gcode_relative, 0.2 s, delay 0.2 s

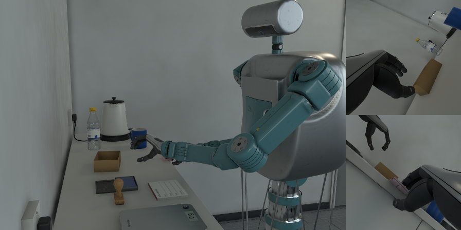R 375 -348 -5, 80 0 -60, 60 0 80, 28, tips 15 25 124, 21 69 126, 4 68 125. L 550 -183 85, 68 -45 -58, -27 58 -76, 40, tips 15 -20 125, 21 -74 125, 4 -74 125. Camera 719 1109 454, -23 -96 -16, -97 24 0

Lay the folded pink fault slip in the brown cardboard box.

T1 G91 G1 X0.1 Y0.2 Z2.0 A-0.2 B-0.5 C-0.1 S15.1
T1 M100 (thumb) 0.1 2.2 0.0
T1 M100 (index) 0.0 -1.5 0.0
T1 M100 (middle) 0.0 -3.0 0.1
T2 G91 G1 X0.0 Y0.0 Z0.0 A0.0 B0.0 C0.0 S40.0
